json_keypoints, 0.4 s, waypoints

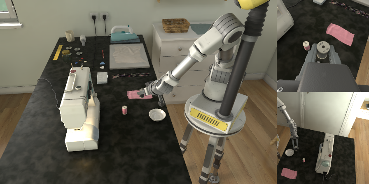R 340 255 930, 73 -25 -64, -33 -94 0, 26. Camera -231 1005 1629, 50 -63 -59, -78 -63 1
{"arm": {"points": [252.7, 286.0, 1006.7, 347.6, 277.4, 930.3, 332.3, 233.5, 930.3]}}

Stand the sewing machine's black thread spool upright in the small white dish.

{"arm": {"points": [188.7, 255.3, 925.8, 278.7, 228.9, 848.7, 261.7, 196.5, 848.6]}}
